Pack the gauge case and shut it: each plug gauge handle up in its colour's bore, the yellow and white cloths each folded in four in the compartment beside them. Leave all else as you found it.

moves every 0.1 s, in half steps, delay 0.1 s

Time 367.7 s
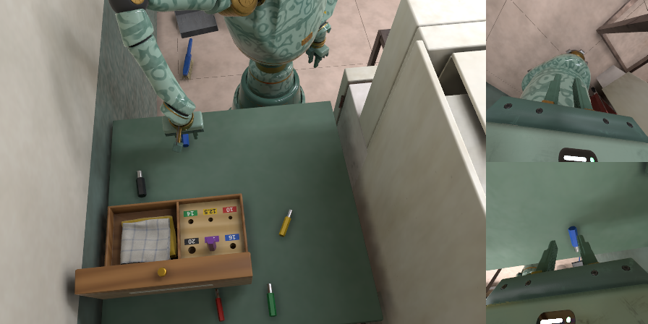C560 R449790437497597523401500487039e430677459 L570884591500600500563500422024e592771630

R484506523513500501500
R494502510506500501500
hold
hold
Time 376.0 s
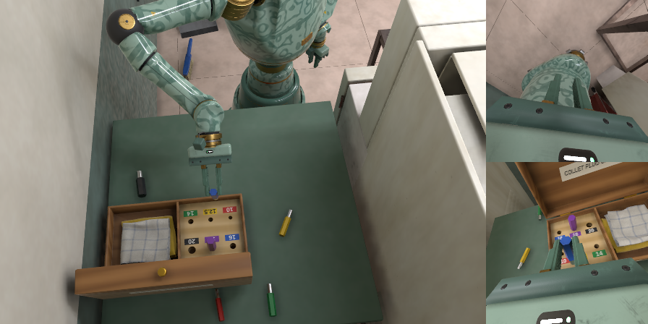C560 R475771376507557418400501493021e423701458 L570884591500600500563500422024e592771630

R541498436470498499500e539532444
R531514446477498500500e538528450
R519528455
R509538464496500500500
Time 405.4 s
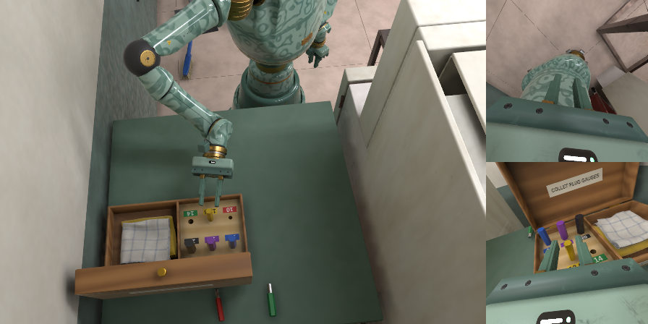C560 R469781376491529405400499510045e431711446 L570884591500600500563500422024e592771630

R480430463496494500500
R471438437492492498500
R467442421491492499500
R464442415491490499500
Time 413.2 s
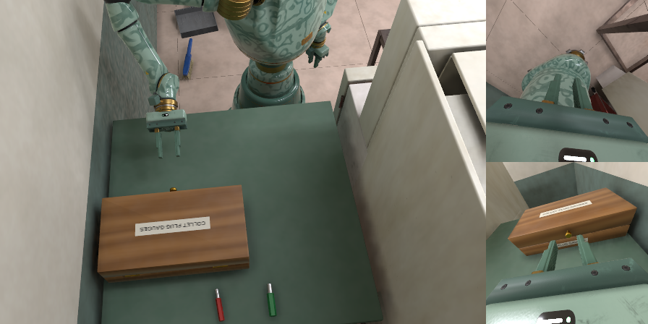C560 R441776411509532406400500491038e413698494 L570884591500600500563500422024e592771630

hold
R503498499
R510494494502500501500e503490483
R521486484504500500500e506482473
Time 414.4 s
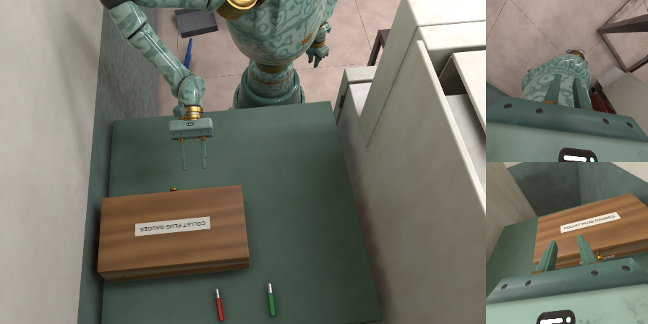C560 R463760390507546412400500492038e421684472 L570884591500600500563500422024e592771630

R569450440513502501500
R569452440513502501500
R569452440513502501500
R569450440514502499500
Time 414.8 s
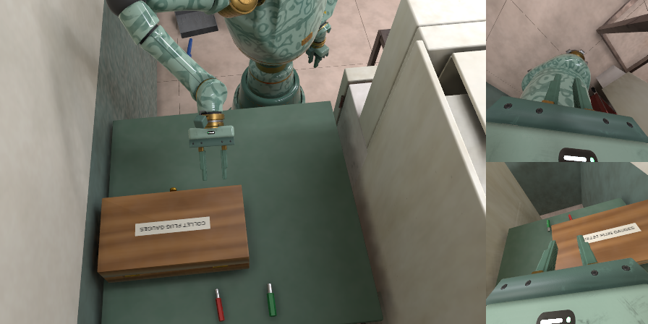C560 R478750377505556417400500494038e429678459 L570884591500600500563500422024e592771630

R569448440514502499500e539502449
R569448440514500499500
R569450440514500499500
R566450441513502501500
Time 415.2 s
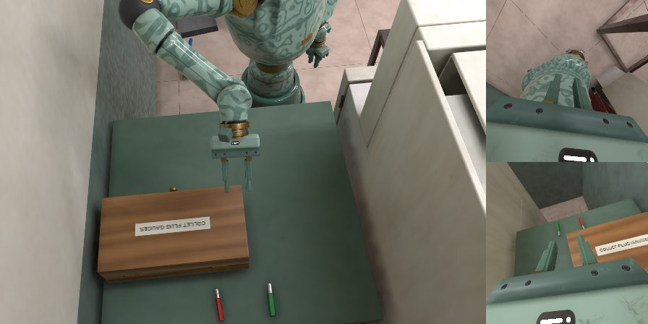C560 R494739363504564423400500495038e439678448 L570884591500600500563500422024e592771630

R563448442513502501500e566504446
R562448441513502501500e587466458
R566446441514500499500
R569446440513500498500
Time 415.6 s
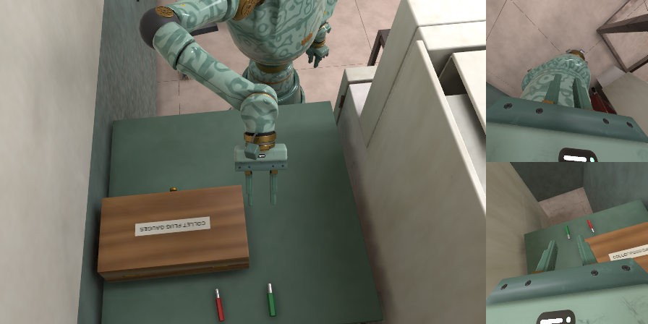C560 R508729350502572431400499497038e453678436 L570884591500600500562500422024e592771630

R566448441512500500500
R560452447511500502500
R547462462507500500500
R530474476503500499500
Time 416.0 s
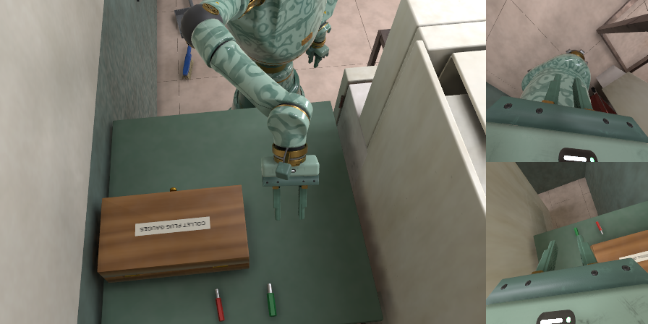C560 R523719338501580439400499497038e478673429 L570884591500600500562500422024e592771630

R511484488
hold
hold
R500498500
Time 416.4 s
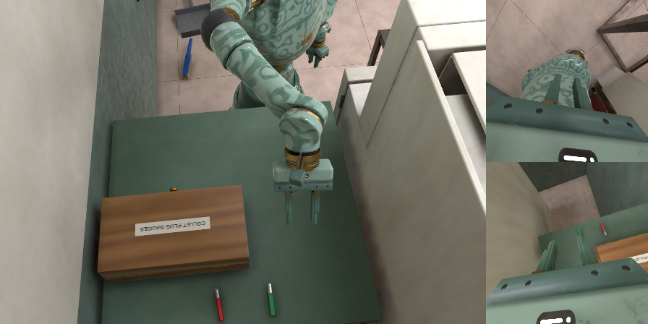C560 R527716335502581441400500497038e485674428 L570884591500600500563500422024e592771630

hold
B496496501
B490490504
B484484507
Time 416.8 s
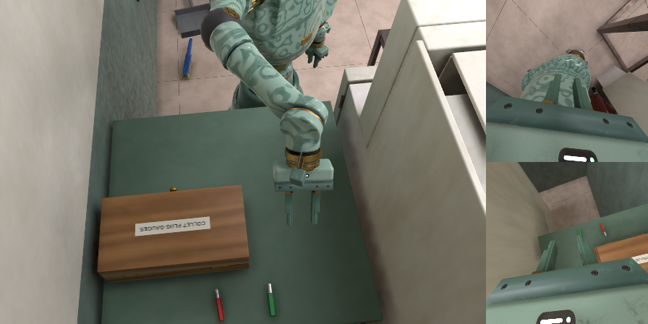C560 R527716335502580440400499496038e484674428 L569884591499600500563500422024e591771630

B478478509
B474474511
B472472512
B472472512
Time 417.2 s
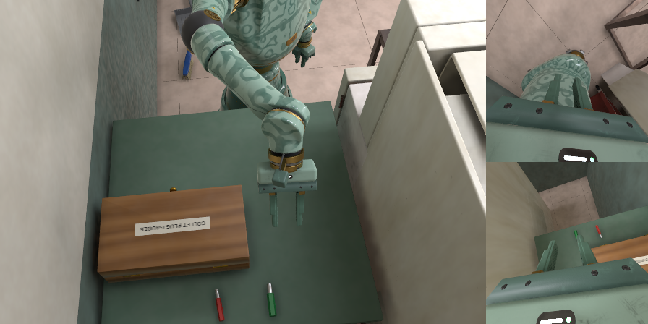C560 R518716334504580440400500494038e475673426 L553884592500600500565500424024e576771632

B474474511
B478478510
B484483508
B490489504
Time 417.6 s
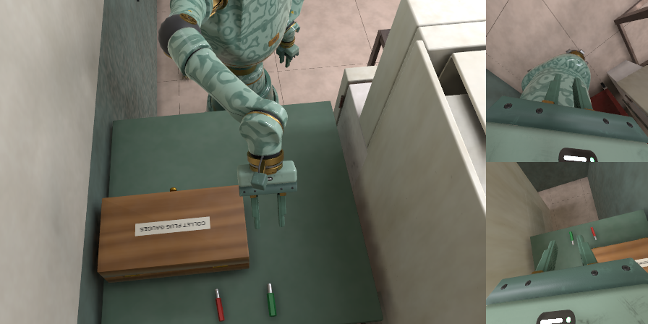C560 R510716333506580441400500490038e464673424 L537884592500600500567500426024e558771632

hold
hold
hold
hold
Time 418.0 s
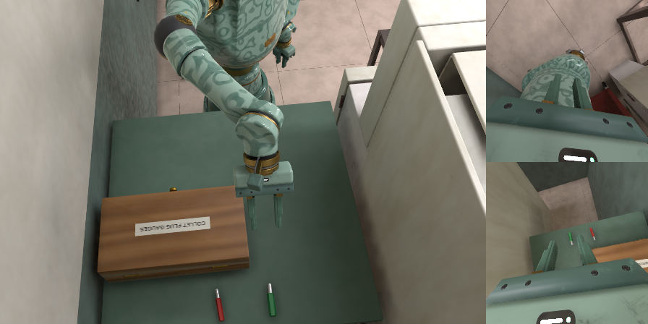C560 R509716333506580441401500490038e461673423 L535884592500600500568500426024e554771632

hold
L500500500
R502508501e499510497 L500506500e497506501
R502518501e496522495 L499516502e495516501
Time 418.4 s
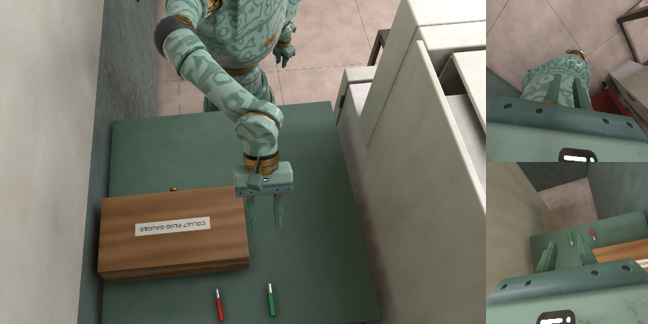C560 R509716333506580441401500490038e461673423 L535884592500600500568500426024e554771632

R500528500e497532494 L497526501e495526501
R499534497e495538493 L500534500e497534501
R501544498e495544493 L499542502e497540498
R502550501e493546492 L499548502e494544494
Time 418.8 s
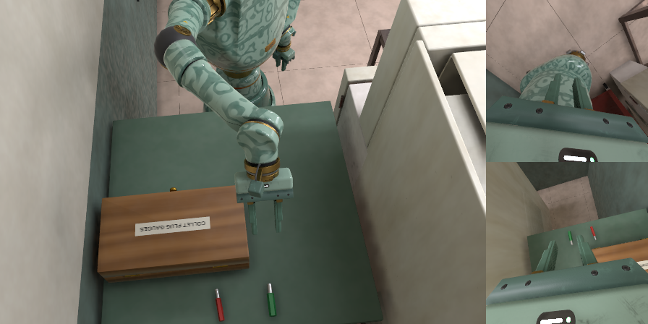C560 R509723333506580441401500490038e460680422 L535891592500600500568500426024e553777632

R500552500e493546492 L497550501e494544494
R500546500e495544493 L497544501502500501500e498542496
R500544500502500501500e495544493 L499542502e499542497
R500542500e495542493 L500542500e499540497
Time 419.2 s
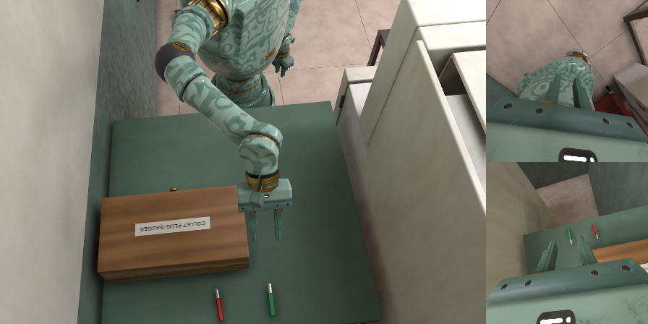C560 R509734332506580441401500490038e458690420 L534901592499600501568501426024e552786631

R500540500e494540494 L500540500e498538499
R500540500e494540494 L500540500e500538500
R501544503e494542494 L500542500e501540498
R500540500e494544494 L500540500e501538498
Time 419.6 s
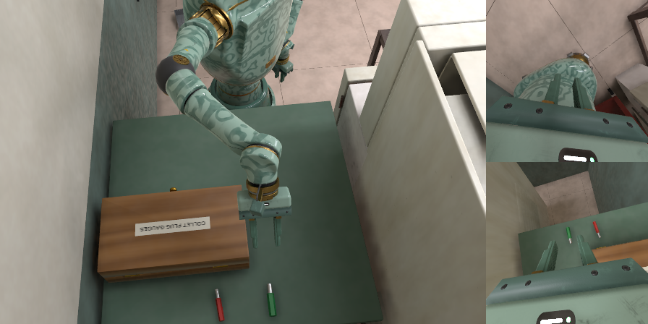C560 R509744332505581441401499490038e457699419 L534910592499600501568501426024e552795631

R500540500e493544492 L500540500e501538498
R500540500e494542494 L497538501e501538498
R500542500e494542494 L499540502e501538498
R500542500e494544494 L500542500e499538497
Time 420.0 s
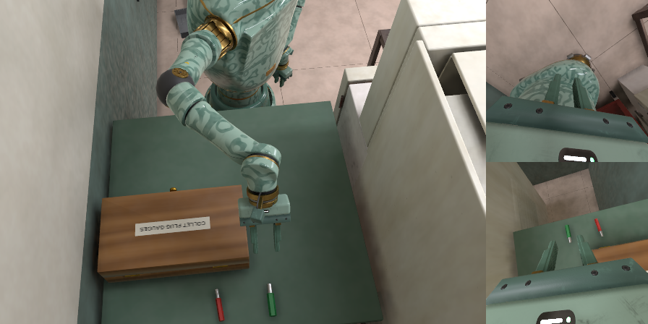C560 R510753332505581441401499490038e456708417 L534919592499600501568501426024e552804630

R500542500e495546493 L500542500e500540496
R499540502e494546494 L498542499e500538496
R499540502e494544494 L500540500e499538497
R500540500e494546494 L499540502e499538497
